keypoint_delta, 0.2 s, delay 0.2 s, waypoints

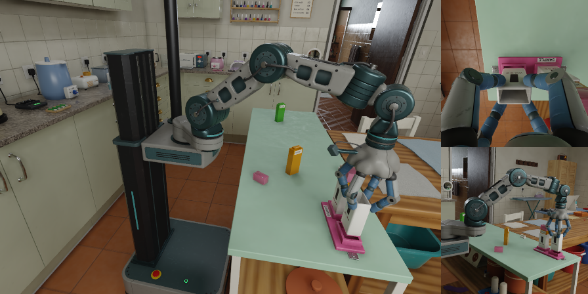R 377 393 513, 0 100 0, 82 0 58, 49, tips 0 -34 155, 34 0 156, 0 34 156, -34 0 156. Base. Camera 534, 1 44 90, 100 -3 0

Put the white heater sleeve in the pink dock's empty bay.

R501522500511499510487499492t500520491i467499483m500468484r532499484 B500500500
